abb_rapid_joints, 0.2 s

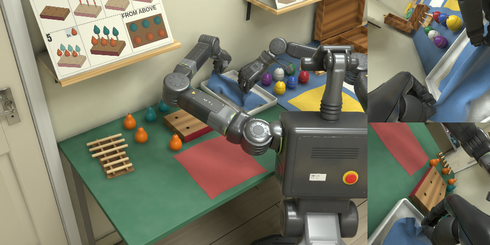R joints 120 -4 -89 66 126 -62 -66, 500 210 101, 23 17 -96, -59 81 0, 0, tips 15 43 123, 22 52 126, 6 51 125, -13 47 122, -27 49 109. L joints -50 121 76 87 103 -55 -33, 646 321 100, 26 19 -94, -60 80 0, 0, tips 14 -37 124, 21 -50 125, 2 -48 125, -13 -47 122, -28 -49 110. Torso joints 110. Base. Camera -958 439 1083, 78 2 -62, 2 -100 0
T_ROB_R: MoveAbsJ [119.8,-4.0,-88.9,66.4,125.9,-62.2,-65.8], vmax, fine, tool0;
T_ROB_R: g_MoveTo 0.0;
T_ROB_R: Set_thumb [15.1,42.7,122.7];
T_ROB_R: Set_index [22.0,52.0,126.0];
T_ROB_R: Set_middle [5.6,51.1,125.0];
T_ROB_R: Set_ring [-12.8,46.7,122.0];
T_ROB_R: Set_little [-27.0,48.6,109.3];
T_ROB_L: MoveAbsJ [-50.4,121.1,75.8,87.1,103.3,-55.0,-33.1], vmax, fine, tool0;
T_ROB_L: g_MoveTo 0.0;
T_ROB_L: Set_thumb [14.2,-36.8,124.4];
T_ROB_L: Set_index [21.1,-49.7,125.5];
T_ROB_L: Set_middle [2.0,-48.4,124.9];
T_ROB_L: Set_ring [-12.7,-46.9,121.7];
T_ROB_L: Set_little [-27.8,-49.3,109.6];
Set_torso [109.6];
Set_base [0.0,0.0,0.0];

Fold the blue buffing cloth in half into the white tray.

T_ROB_R: MoveAbsJ [119.2,-2.5,-89.0,67.3,125.6,-62.3,-66.6], vmax, fine, tool0;
T_ROB_R: Set_thumb [20.3,75.1,104.2];
T_ROB_R: Set_index [19.3,29.6,114.7];
T_ROB_R: Set_middle [5.2,40.7,119.5];
T_ROB_R: Set_ring [-12.7,46.6,122.0];
T_ROB_R: Set_little [-27.1,48.5,109.3];
T_ROB_L: MoveAbsJ [-48.8,122.7,72.0,86.7,104.3,-52.3,-32.7], vmax, fine, tool0;
T_ROB_L: Set_thumb [20.5,-75.7,104.1];
T_ROB_L: Set_index [18.2,-26.7,114.1];
T_ROB_L: Set_middle [4.9,-38.1,119.5];
T_ROB_L: Set_ring [-12.6,-46.4,121.7];
T_ROB_L: Set_little [-27.7,-49.3,109.6];
Set_torso [108.3];
Set_base [-0.1,-0.1,0.0];
